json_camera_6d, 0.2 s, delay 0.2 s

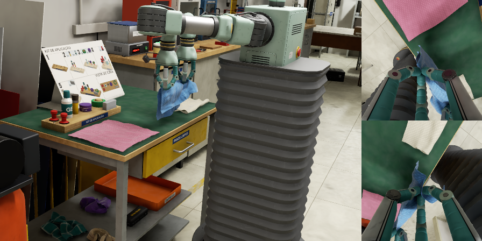R 16 -173 1864, -6 95 31, 86 21 -46, 3, tips 0 -11 145, 8 4 146, -8 3 144. L -62 -133 1722, -7 95 31, -86 -21 47, 1, tips 0 8 144, 7 -6 143, -7 -5 143. Base. Camera 1382, 6 -95 -31
{"right": {"position": [0.016, -0.173, 1.864], "rotation": [0.505, -0.237, 0.830, 0.861, 0.208, -0.464], "gripper": 0.003, "thumb": [0.000, -0.011, 0.145], "index": [0.008, 0.004, 0.146], "middle": [-0.008, 0.003, 0.144]}, "left": {"position": [-0.062, -0.133, 1.722], "rotation": [-0.509, 0.231, -0.829, -0.858, -0.212, 0.467], "gripper": 0.001, "thumb": [0.000, 0.008, 0.144], "index": [0.007, -0.006, 0.143], "middle": [-0.007, -0.005, 0.143]}, "base": [0.000, 0.000, 0.000]}

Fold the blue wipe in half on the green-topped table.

{"right": {"position": [0.012, -0.160, 1.869], "rotation": [0.505, -0.237, 0.830, 0.861, 0.209, -0.464], "gripper": 0.009, "thumb": [0.000, 0.005, 0.136], "index": [-0.016, -0.009, 0.128], "middle": [0.012, -0.007, 0.130]}, "left": {"position": [-0.066, -0.121, 1.728], "rotation": [-0.509, 0.231, -0.829, -0.858, -0.212, 0.467], "gripper": 0.000, "thumb": [0.000, -0.005, 0.136], "index": [-0.008, 0.004, 0.132], "middle": [0.008, 0.004, 0.132]}, "base": [0.000, 0.000, 0.000]}
